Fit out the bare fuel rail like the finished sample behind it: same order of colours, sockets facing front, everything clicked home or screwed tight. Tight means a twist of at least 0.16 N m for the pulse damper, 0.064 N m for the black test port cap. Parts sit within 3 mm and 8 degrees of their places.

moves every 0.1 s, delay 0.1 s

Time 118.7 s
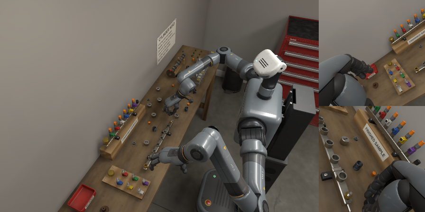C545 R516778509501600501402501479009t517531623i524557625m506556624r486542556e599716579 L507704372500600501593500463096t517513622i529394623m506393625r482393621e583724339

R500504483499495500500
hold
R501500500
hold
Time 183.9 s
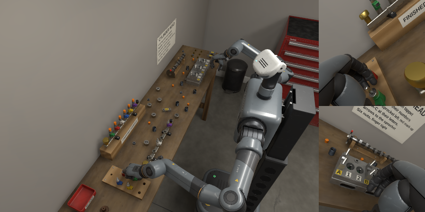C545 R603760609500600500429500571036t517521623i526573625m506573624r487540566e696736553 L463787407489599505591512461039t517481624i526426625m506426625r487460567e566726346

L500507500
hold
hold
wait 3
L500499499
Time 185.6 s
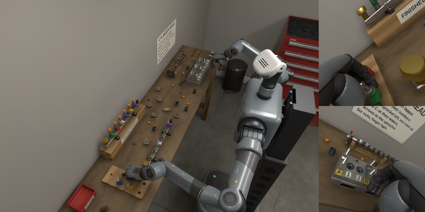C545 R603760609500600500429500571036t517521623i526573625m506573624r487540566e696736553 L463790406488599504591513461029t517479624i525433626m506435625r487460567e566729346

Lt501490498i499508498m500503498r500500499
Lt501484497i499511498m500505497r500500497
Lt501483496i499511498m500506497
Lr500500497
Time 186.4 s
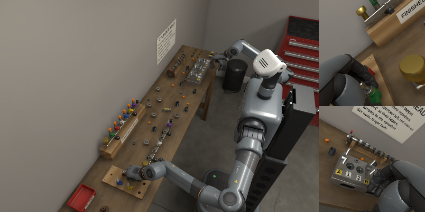C545 R603760609500600500429500571036t517521623i526573625m506573624r487540566e696736553 L463790406488599504591512461025t516478623i525435625m506436624r487460561e566729346

L501492501t502484497r500499497
L502478502e498479497
L505466507e501472495
L511461515r500499499
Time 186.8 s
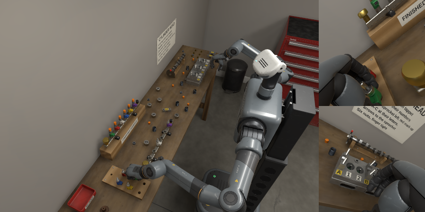C545 R603760609500600500429500571036t517521623i526573625m506573624r487540566e696736553 L463786407488599505591513462026t516478624i525435625m506437624r487459558e566725345

L517463522
L520467528t503482496m500507497r500499499
L523476532t503480495i499512496
L525485535t503478494i499513496m500508496
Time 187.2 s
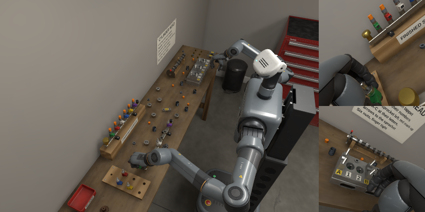C545 R603760609500600500429500571036t517521623i526573625m506573624r487540566e696736553 L472768417488599504591513462025t516478624i525435625m506437624r486458557e566715344

L525498535
L524512533m500508497
L519521526501501499500
L511525515
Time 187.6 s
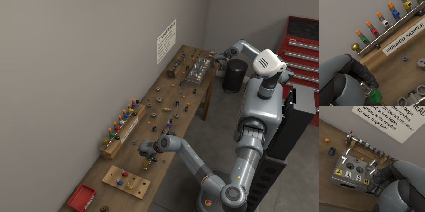C545 R603760609500600500429500571036t517521623i526573625m506573624r487540566e696736553 L481769430488599504592513462025t516477624i525435625m506437624r486457556e564720345

L504521505
L501511501
hold
hold
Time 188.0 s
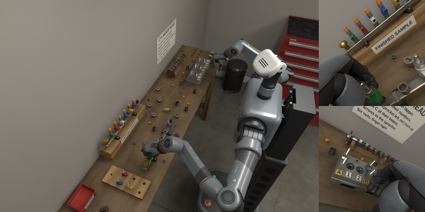C545 R603760609500600500429500571036t517521623i526573625m506573624r487540566e696736553 L484777434489599505591512461025t516477623i525435625m506437624r486457556e564727347

hold
L499502499501500500500
L498505498502500499500
L499508499
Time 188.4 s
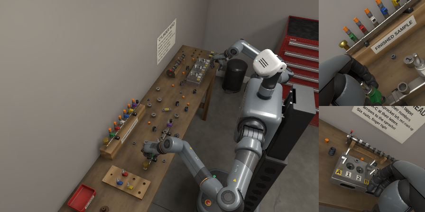C545 R603760609500600500429500571036t517521623i526573625m506573624r487540566e696736553 L484778434489599506591512461025t516477623i525435625m506437624r486457556e564728347

L500509500
L500509500
L500507500
L500504500
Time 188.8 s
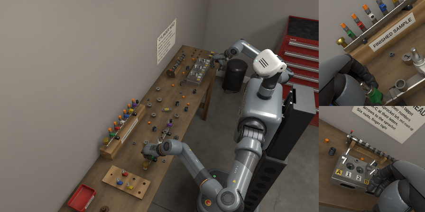C545 R603760609500600500429500571036t517521623i526573625m506573624r487540566e696736553 L484781434490599507591512461025t516477623i525435625m506437624r486457556e564730347

hold
hold
Lt502489498i499507498m500504499
Lt500501500i500501500m500501500
L500499500i500499500m500499500
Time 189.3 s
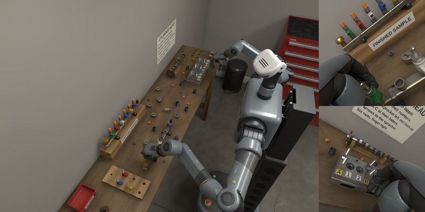C545 R603760609500600500429500571036t517521623i526573625m506573624r487540566e696736553 L484782434490599507591512461025t516478624i525435625m506437624r486457556e565731347

Lt500501500i500498500m500498500
L500498500t500501500i500498500m500497500
L500496500t500502500i500497500m500497500
L500487500t500506500i501491500m500491500r500501504e498488498
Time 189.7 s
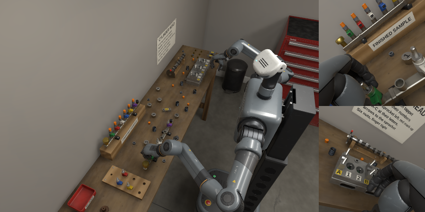C545 R603760609500600500429500571036t517521623i526573625m506573624r487540566e696736553 L484781434490599507591512461031t516480624i525432625m506434625r486457556e564730347

L499478500500500499500t500503500i501493499r500502506
L492473502497501495500t501500500r500502507
L484474505494501490500t501497500r500501505
L478484508493502487500r500500504
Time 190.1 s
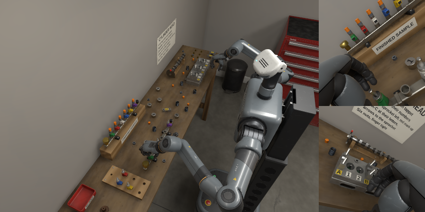C545 R603760609500600500429500571036t517521623i526573625m506573624r487540566e696736553 L483773434493600505591509461042t516484624i526425625m506426625r487459562e561724347

L477496510493502487500
L486501507496502493500
L496500503499501498500r500500501
hold
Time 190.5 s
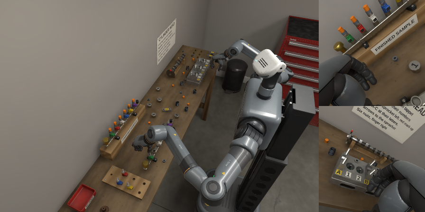C545 R603760609500600500429500571036t517521623i526573625m506573624r487540566e696736553 L475769438509599496590490458039t517481624i526425624m506426625r487459566e549726356

hold
L500504500
L500509501
L500513501499499500500
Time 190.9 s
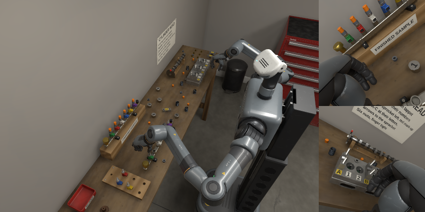C545 R603760609500600500429500571036t517521623i526573625m506573624r487540566e696736553 L476770438509599496590490458040t517481624i526425624m506426625r487460567e549726357

L501519499
L501522498
L501526498t502498500
Lt502497501
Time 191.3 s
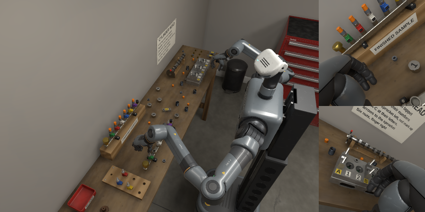C545 R604760609500600500429500571036t517521623i526573625m506573624r487540566e696736553 L476770438509599495590490458041t515483623i526425624m506426625r487460567e548727358

Lt503497501
Lt504496501
hold
L501522497t505495501
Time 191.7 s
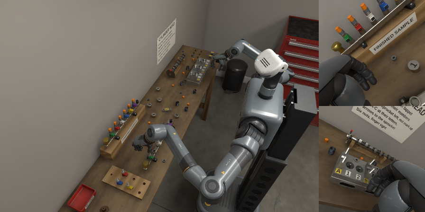C545 R604760609500600500429500571036t517521623i526573625m506573624r487540566e696736553 L476770439510599494590489458041t514483623i526425624m506426625r487460567e547727358

L501508497
L499490495t506495501
L494477486503500504500t505497501
L491471474503500506500t500501500
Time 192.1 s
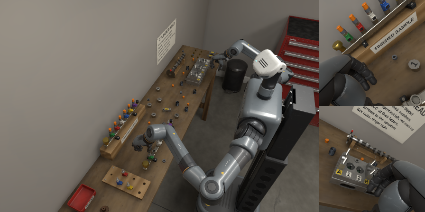C545 R603760609500600500429500571036t517521623i526573625m506573624r487540566e696736553 L474766435509599496590490458036t520478624i526425624m506426625r487460567e549724356

L489487463503500507500t497503500
L485505455503500507500
L482517451503500507500e524481484
L481519451503500506500e521484487
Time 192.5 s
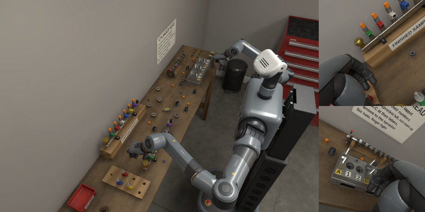C545 R604760609500600500429500571036t517521623i526573625m506573624r487540566e696736553 L469764420501600500591499458039t517480624i526425624m506426625r487460567e556717350

L481518451503500506500e518488490
L483517453502500507500e513492494
L486517460502500506500
L489516470502499504500
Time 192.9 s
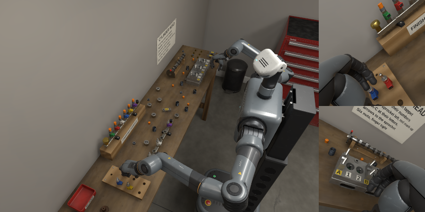C545 R603760609500600500429500571036t517521623i526573625m506573624r487540566e696735553 L460773398491599504590510458039t517481624i526425624m506426625r487460567e565712345

L493510484
L498504495500500501500
hold
hold
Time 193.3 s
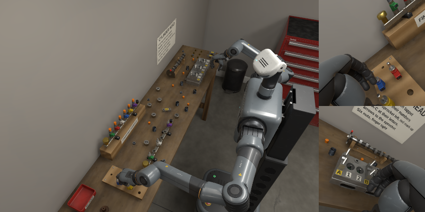C545 R603760609500600500429500571036t517521623i526573625m506573624r487540566e696735553 L458776394488599506590513459039t517481624i526425624m506426625r487460567e565713345

hold
hold
hold
L500501501
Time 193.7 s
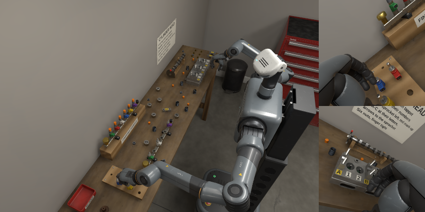C545 R603760609500600500429500571036t517521623i526573625m506573624r487540566e696735553 L458775394488599505590513459039t517481624i526425624m506426625r487460567e566713345

hold
L500500500
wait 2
L500509501500499500500
L501519501500497499500
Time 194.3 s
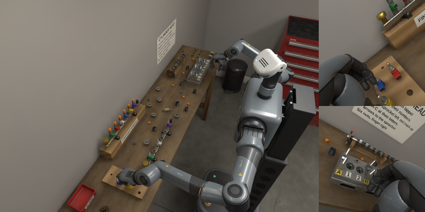C545 R603760609500600500429500571036t517521623i526573625m506573624r487540566e696735553 L458776394488599505590513459039t517481624i526425624m506426625r487460567e565714345

L500525500
L500526499
L500522500
L500515501
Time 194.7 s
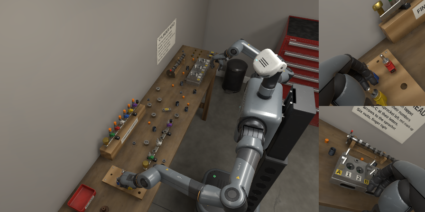C545 R603760609500600500429500571036t517521623i526573625m506573624r487540566e696735553 L458785394489599505591512461039t517481624i526425624m506426625r487460567e565721345

hold
L501502500
hold
hold
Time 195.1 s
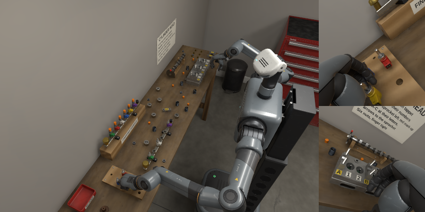C545 R603760609500600500429500571036t517521623i526573625m506573624r487540566e696735553 L458789394489599505591512461039t517481624i526425624m506426625r487460567e565724346

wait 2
Lt500494500i500504500m500505500
hold
Lt500494500i500504500m500505500
Lt500500499i500504500m500505500
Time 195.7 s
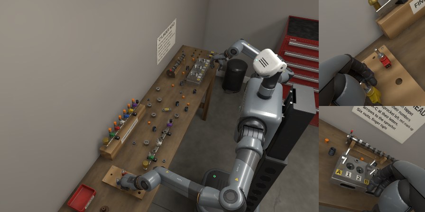C545 R603760609500600500429500571036t517521623i526573625m506573624r487540566e696735553 L458789394489599505591512461032t517477624i526428624m506429625r487460567e565724346

Li500504500m500505500
L499500500i500504500m500500499
Li500504500
Lt500500501i500502500
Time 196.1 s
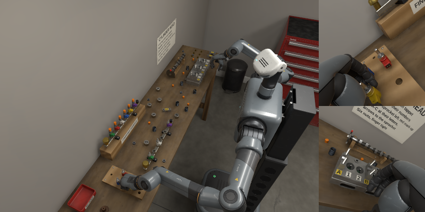C545 R603760609500600500429500571036t517521623i526573625m506573624r487540566e696735553 L458789394489599505591512461030t517478623i525433625m506432624r487460567e565724346

Lt500492499i500502499m500505499r500500499
Lt501485497i500505498m500508498r500500497
Lt501490498i500503499m500505499
Lt501490498i500505499m500505499r500500497
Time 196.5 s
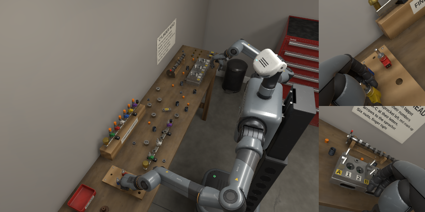C545 R603760609500600500429500571036t517521623i526573625m506573624r487540566e696735553 L458789394489599505591512461027t517477623i525433624m506433624r487460566e565724346

Lt501488497i500506499m500506498r500500497
Lt501487497m500507498r500500497
Lt501486497i499507499m500508498r500500497
L501491501r500500497
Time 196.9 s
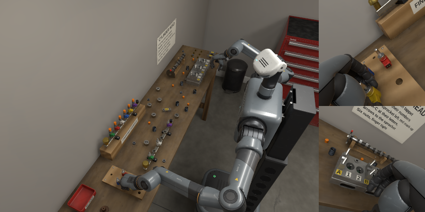C545 R603760609500600500429500571036t517521623i526573625m506573624r487540566e696735553 L458789394489599505591512461026t517476623i525434624m506433624r487459562e565724346

L502475503
L506465512r500499498
L514466527
L520472537r500499498
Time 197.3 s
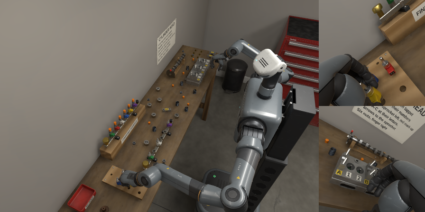C545 R603760609500600500429500571036t517521623i526573625m506573624r487540566e696735553 L460779398489599505591512461026t517476623i525434625m506434625r487459558e566716344

L521477541t501483496i499508498m500509497r500499499
L522479543t502481495i499509497r500499499e497496501
L522480543t502479494i499510497m500511496
L523480543i499509497
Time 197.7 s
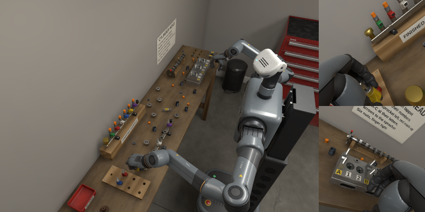C545 R603760609500600500429500571036t517521623i526573625m506573624r487540566e696735553 L468770413489599505591512461026t517476623i525434625m506434624r487458557e566715344

L522480543m500510496
L522481544
L522485544
L523489545
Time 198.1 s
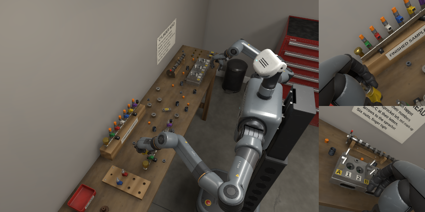C545 R603760609500600500429500571036t517521623i526573625m506573624r487540566e696736553 L478761432489599505591512461025t517476623i525434624m506434624r486457557e561718347

L524494546
L524498547
L524499547
L523506544
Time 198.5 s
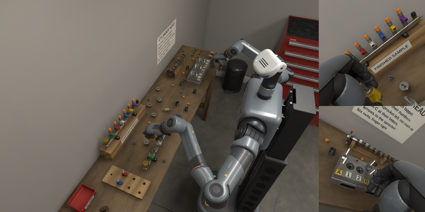C545 R603760609500600500429500571036t517521623i526573625m506573624r487540566e696736553 L490759454489599504591512461025t517476623i525434624m506434624r486457557e547731359

L522518540
L522527538501500500500
L522531537e489526529
L519529532
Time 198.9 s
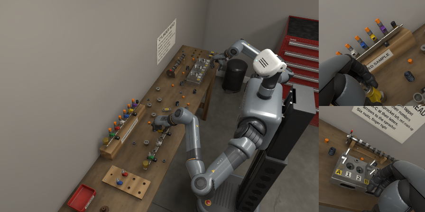C545 R603760609500600500429500571036t517521623i526573625m506573624r487540566e696736553 L499765470489599504591512461025t517476623i525434624m506434624r486457557e542740369

L515526525
L510519515t501483496i499508498m500509497
L504509506t501486497i500506498m500508497
hold
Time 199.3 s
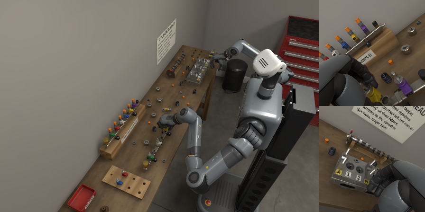C545 R603760609500600500429500571036t517521623i526573625m506573624r487540566e696736553 L506777481489599504591512461025t517476623i525434624m506434624r486457557e540749379

L500500499
hold
L500501500
L500504500499500499500
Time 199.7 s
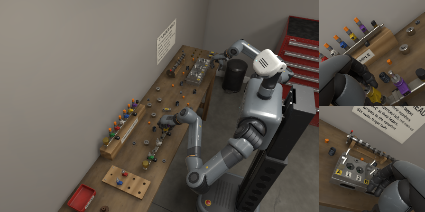C545 R603760609500600500429500571036t517521623i526573625m506573624r487540566e696736553 L506777481489599505591512461026t517477624i525434624m506434624r486457557e540749379

L501507500
L501509500499500500500
L500509500
L500508500
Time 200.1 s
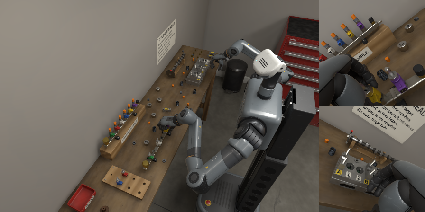C545 R603760609500600500429500571036t517521623i526573625m506573624r487540566e696736553 L506781481489599503591511461026t517477624i525434624m506434624r486457557e541750379

L500506500
hold
Lt502483496m500508497
Lt502481495i499507499m500509497
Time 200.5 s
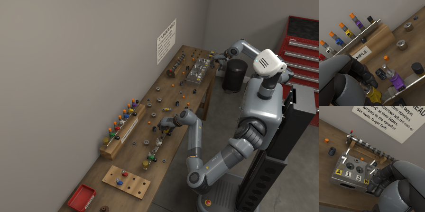C545 R603760609500600500429500571036t517521623i526573625m506573624r487540566e696736553 L507782481489599503591512461026t517477624i525435624m506434624r486457557e541750379

Lt502479494i499508498m500510496
Lt501489498i500504499m500505498
L500501500t500501500i500500499m500501500
Li500499500m500499500
